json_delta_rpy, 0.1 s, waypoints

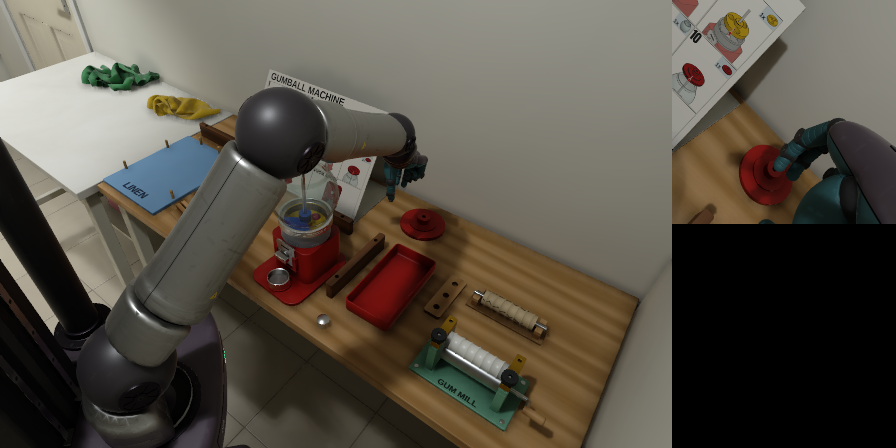R 542 428 190, 0 2 -100, 58 82 1, 44, tips 15 18 124, 24 76 125, 6 76 125, -10 40 66, -21 39 59. Base. Camera 264 -356 823, 13 73 -67, 98 -18 0

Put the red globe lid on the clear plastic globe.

{"arm": {"position": {"x": 56.2, "y": 35.3, "z": -59.4}, "rotation": {"roll": -0.3, "pitch": 0.1, "yaw": -11.5}, "thumb": {"thumb_x": 0.1, "thumb_y": -0.2, "thumb_z": 0.0}, "index": {"index_x": 0.0, "index_y": 0.1, "index_z": 0.0}, "middle": {"middle_x": 0.0, "middle_y": 0.1, "middle_z": 0.0}, "ring": {"ring_x": 0.0, "ring_y": 0.0, "ring_z": 0.2}, "little": {"little_x": 0.3, "little_y": 0.1, "little_z": -0.4}}, "base": {"forward": 0.4, "left": -0.7, "turn_left": 0.0}}
